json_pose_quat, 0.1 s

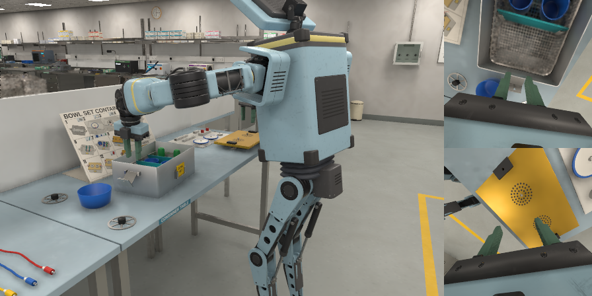R 422 -216 151, 0 0 -100, 99 -16 0, 69. L 297 571 153, 12 -8 -99, -91 -40 -8, 30. Base. Camera -704 1157 510, 67 -69 -28, -72 -69 1
{"right": {"position": [0.422, -0.216, 0.151], "rotation": [0.000, -0.760, -0.650, -0.002], "gripper": 0.069}, "left": {"position": [0.297, 0.571, 0.153], "rotation": [0.001, -0.833, 0.548, -0.070], "gripper": 0.030}, "base": [0.000, 0.000, 0.000]}

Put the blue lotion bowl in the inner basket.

{"right": {"position": [0.422, -0.216, 0.152], "rotation": [0.000, -0.760, -0.650, -0.003]}, "left": {"position": [0.288, 0.626, 0.140], "rotation": [0.021, -0.833, 0.550, -0.060]}}
